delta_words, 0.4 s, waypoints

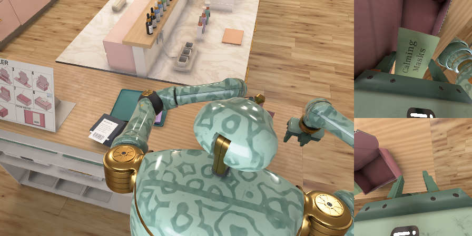R 425 846 594, -3 98 19, 96 8 -27, 50. L 175 855 666, -1 100 -1, -2 -1 -100, 84. Base. Camera 1007, -1 76 64, 100 2 0

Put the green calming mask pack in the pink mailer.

R right 0 L right 55 down 58 near 3 tipaway 1 ccw 2 close 6 B500500500
